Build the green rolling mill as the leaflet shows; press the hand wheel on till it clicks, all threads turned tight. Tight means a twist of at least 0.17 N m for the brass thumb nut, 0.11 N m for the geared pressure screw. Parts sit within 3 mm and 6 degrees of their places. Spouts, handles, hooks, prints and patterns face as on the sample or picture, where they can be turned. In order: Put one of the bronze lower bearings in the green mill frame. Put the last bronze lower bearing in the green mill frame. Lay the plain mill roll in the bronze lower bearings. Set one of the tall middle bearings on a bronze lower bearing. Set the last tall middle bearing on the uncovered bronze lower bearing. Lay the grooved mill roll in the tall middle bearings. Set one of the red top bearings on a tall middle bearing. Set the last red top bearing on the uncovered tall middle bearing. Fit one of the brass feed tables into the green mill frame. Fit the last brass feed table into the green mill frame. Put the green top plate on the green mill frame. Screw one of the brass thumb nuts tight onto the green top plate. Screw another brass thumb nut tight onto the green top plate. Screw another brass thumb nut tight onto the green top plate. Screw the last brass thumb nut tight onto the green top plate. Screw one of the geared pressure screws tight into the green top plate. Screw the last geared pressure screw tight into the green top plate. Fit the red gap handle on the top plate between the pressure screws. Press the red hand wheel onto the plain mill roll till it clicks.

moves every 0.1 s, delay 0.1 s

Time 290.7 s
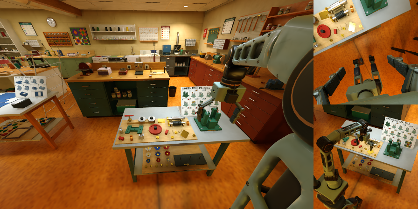C533 R571585343500600499600499491138e540508261

hold
B504500500
B514500500
B528500500
B541501500
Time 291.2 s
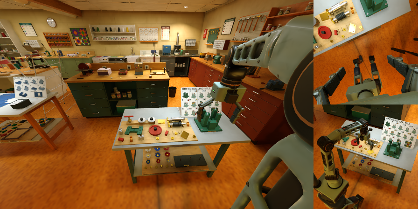C532 R571584343500600500600500491138e540508262

B551501501
B557501501
B560500500
B559500500
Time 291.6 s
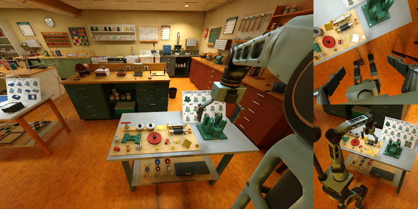C533 R571585343500600500600499491138e540508258

B555500500
B547501501
B537501501
B525500500
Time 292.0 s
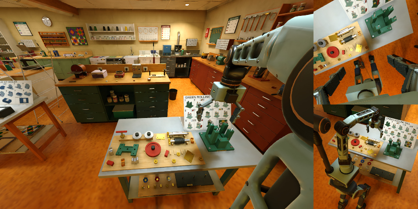C533 R571585343500600499600499491138e540508259

B511500500
hold
hold
hold
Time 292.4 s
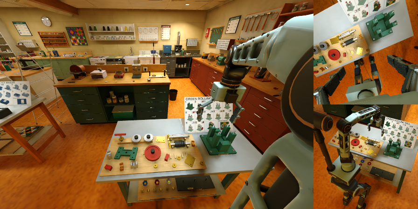C533 R571585343500600499600499491138e540508261

hold
hold
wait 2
R499500501
R494502504500499499500
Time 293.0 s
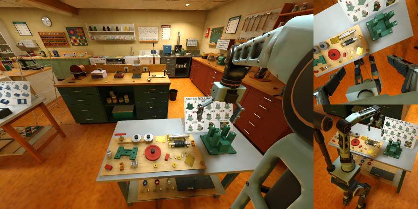C533 R571585343500600499600499491138e540508261

R484507511500498498500
R470514520500497497500
R454520527500495495500
R440527530501494495500
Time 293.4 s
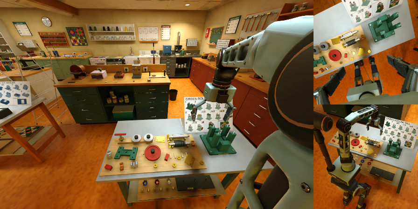C533 R564588348503600499600497493138e538508264

R425534529501492495500e481505521
R413540523502491496500e479507522
R403546514502491498500e476508521
R395550502502490500500e473510521
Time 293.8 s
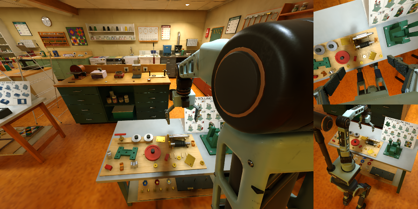C533 R533602360511599501599489505138e529511274

R393553488502490502500e473511518
R399551475501491504500e474511515
R403548463499491506500e475512513
R416542457498492507500e478511510
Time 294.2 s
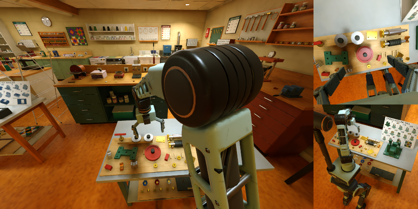C533 R487625356511599504598489519138e516516283

R429536455498493507500e482510508
R446526460498495506500e486507506
R463517469498497505500e491505504
R478510480498499504500
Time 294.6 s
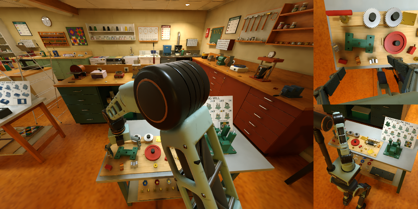C533 R456641338503600502596496529138e507521287

R492504492
hold
hold
hold
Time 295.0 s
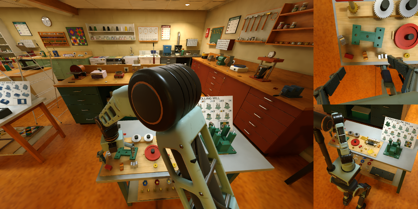C533 R450644333500600500596500530138e505522287

hold
R500503501500499500460
R499506501500499500460
R499509501500500500460
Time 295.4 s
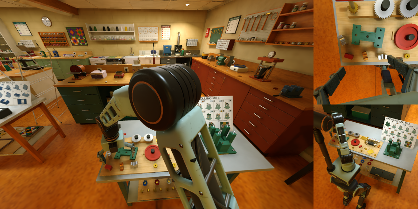C533 R450644333500600500595500530138e505522288

R499510501500500500460
R499510501500500500460
R499509502500500500460
R499509501500500500460
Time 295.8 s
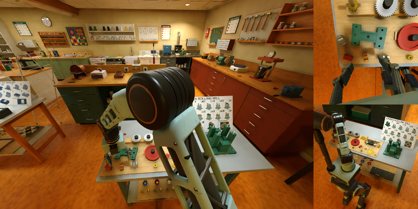C533 R450648333500600500595500530091e504524290

R499509501500500500460
R499509501500500500471
R499510501
R499514500
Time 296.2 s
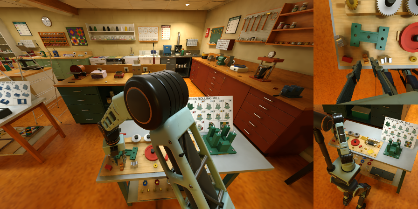C533 R450653334500600500595500530033e502525291

R500518500
R500520500
R500519500
R500513500
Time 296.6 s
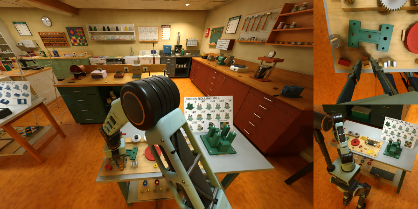C533 R449661334500600500595500530033e499529294

R500507500
R500502500
hold
hold
R500500500500499500478
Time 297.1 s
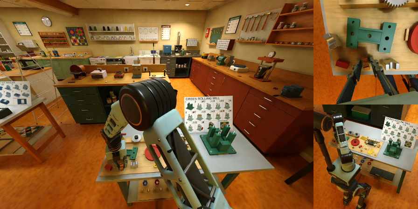C533 R450664334500600500595500530033e497530296

hold
hold
hold
hold
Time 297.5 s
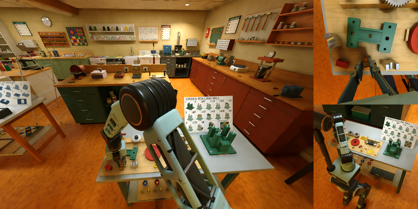C533 R450664334500600500595500531020e497530296

hold
hold
hold
R500494500
R501486500
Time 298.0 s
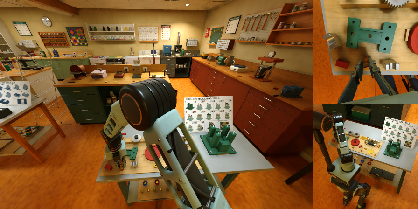C533 R450664334500600500595500531020e497530296

R507476502500501500500
R516470504
R530472508500501500500
R543479511500502500500
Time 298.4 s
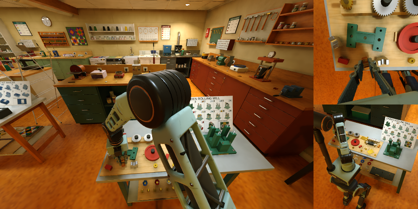C533 R454653335500600500595500530020e503525292

R550484513
R552487513500502499500
R552488514500502499500
R551489513500502499500
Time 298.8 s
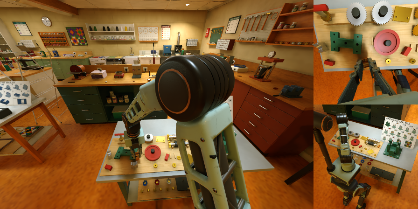C533 R476646341499600500596501527020e516518288

R553488514500502499500
R552488513500502499500
R552488513500502499500
R552489514500502499500
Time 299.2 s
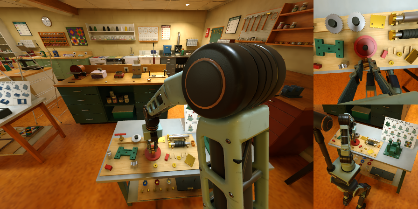C533 R499641346500600500597500525020e526515284

R552489514500503499500
R553488514
R553487514500502500500
R552488514500502500500
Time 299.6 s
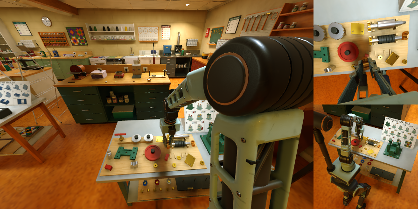C533 R522636352500600500598500522020e533513282

R551489513500502499500
R551488513500502499500
R551488513500502499500
R551489513500502499500
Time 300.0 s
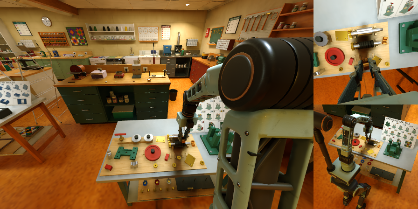C533 R545630358499600500598501518020e539513283

R553489514500502499500
R553488514500503500500
R551488513
R552488513501502499500
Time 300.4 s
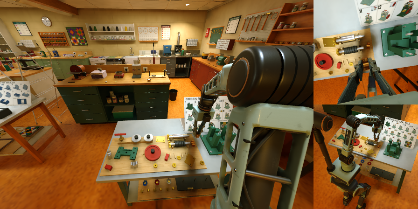C533 R568625364499600499599501515020e545516288

R552489513501502499500
R553489514500502499500
R552490514500502500500
R553491514501503499500
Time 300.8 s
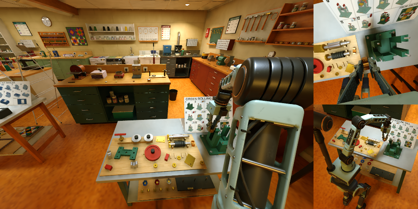C533 R591621370500600499599500512020e553520295

R552493513
R552494513501502499500
R551497514500502500500
R548500513500502500500
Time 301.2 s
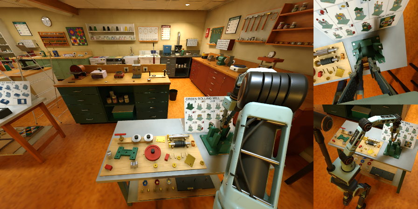C533 R615618375500600500600500509020e564528303

R535508509
R523515506501501499500
R511517503
R503515501
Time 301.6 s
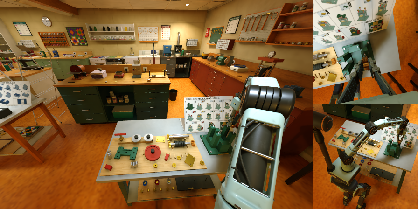C533 R628622379499600500600501507020e574540310

R500508501
hold
hold
R499501497
R498504495
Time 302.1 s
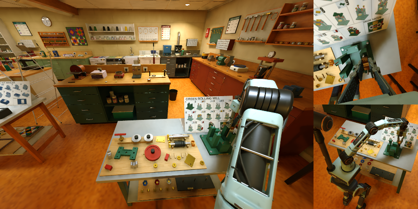C533 R629625379500600500600500507020e575541311

R499505494
R499505496
R499506498
R500507499
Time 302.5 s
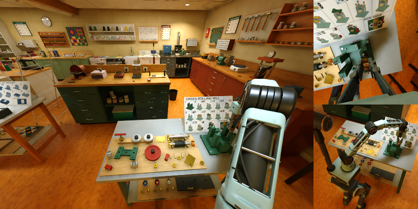C533 R628628377500600500600500507020e574539310

R500508499
R500512499
R500519500500501499500
R500524500
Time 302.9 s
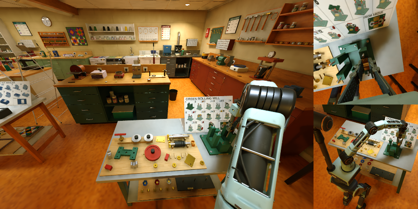C533 R628631376500600500600500507020e574540310

R500526500
R500526500
R500526500
R500522500
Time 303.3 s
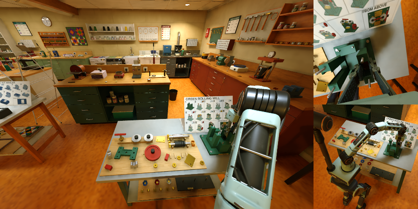C533 R628642376501600500600499506020e576543313

R500516500
R500509500
hold
hold
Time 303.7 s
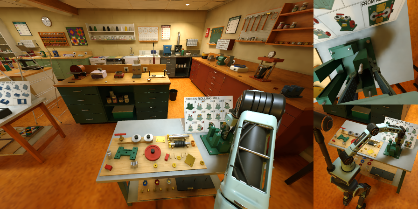C533 R628651376501600500600499506020e577545314

R500500500
hold
R500501500500500500510
R500501500500500500508
hold
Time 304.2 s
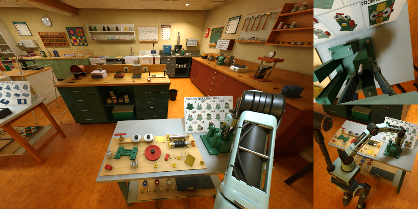C533 R628651376501600500600499506027e577546314

hold
R500499500
R500493500
R500486500
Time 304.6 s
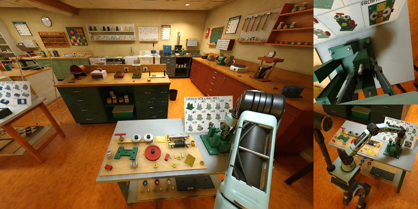C533 R628651376501600500600499506028e577546314

R500475500
R500467500
R500463500
R499463500
